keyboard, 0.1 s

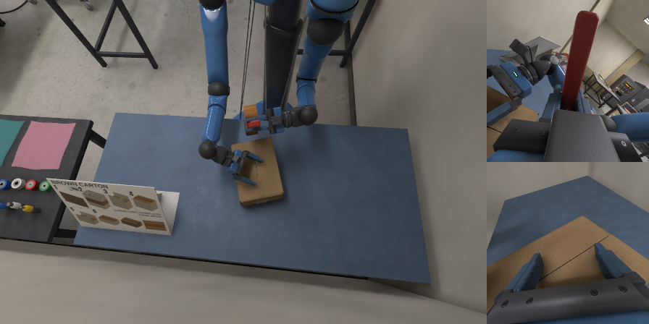R -2 945 301, 82 51 -25, -29 0 -96, 94. L -23 798 442, -99 0 -16, -13 -47 87, 26. Base. Camera 1067, -6 94 34, 100 6 0

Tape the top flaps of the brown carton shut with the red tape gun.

L> a3 f5 w6 k2 x26
